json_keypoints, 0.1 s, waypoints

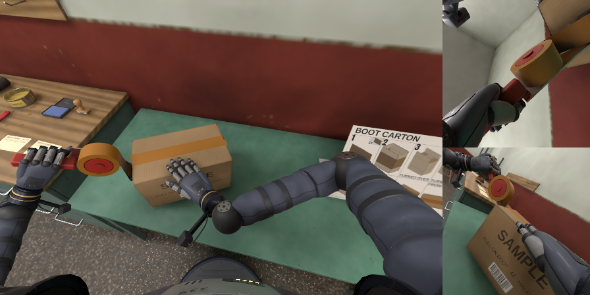R 377 113 909, 33 28 -90, 68 59 43, 29, tips 56 104 74, 27 143 97, 5 154 102, -18 145 98, -40 123 85. L 463 488 1046, 98 1 19, 11 77 -62, 0, tips 39 -68 104, 21 -42 80, 6 -30 81, -8 -26 75, -18 -28 73. Base. Head 0 52. Camera 125 0 1462, 62 0 -79, 0 -100 0
{"right": {"points": [337.9, 79.1, 1016.8, 360.6, 98.2, 897.9, 394.3, 127.2, 919.2], "thumb": [55.5, 104.1, 74.1], "index": [26.7, 143.1, 96.9], "middle": [4.6, 153.5, 102.1], "ring": [-17.6, 145.0, 97.6], "little": [-39.8, 122.9, 85.2]}, "left": {"points": [345.6, 486.9, 1023.6, 464.6, 495.5, 1039.9, 462.3, 480.0, 1052.3], "thumb": [39.0, -67.7, 104.0], "index": [20.7, -42.1, 80.4], "middle": [6.0, -30.1, 81.0], "ring": [-7.5, -26.3, 75.1], "little": [-18.2, -28.0, 73.3]}, "base": [0.0, 0.0, 0.000], "head": [0.000, 0.908]}

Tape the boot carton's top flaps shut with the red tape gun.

{"right": {"points": [339.6, 80.2, 1010.0, 363.4, 100.6, 892.9, 387.3, 121.2, 906.4], "thumb": [55.0, 103.6, 74.0], "index": [26.9, 136.8, 104.1], "middle": [6.6, 144.5, 111.6], "ring": [-17.5, 141.3, 101.5], "little": [-39.7, 123.0, 85.5]}, "left": {"points": [349.4, 472.2, 1072.1, 469.4, 477.3, 1080.4, 467.9, 459.4, 1089.2], "thumb": [37.5, -74.6, 99.2], "index": [20.6, -41.5, 77.7], "ring": [-8.0, -25.8, 72.8], "little": [-15.2, -27.6, 69.4]}, "base": [0.0, 0.0, 0.001], "head": [0.002, 0.906]}
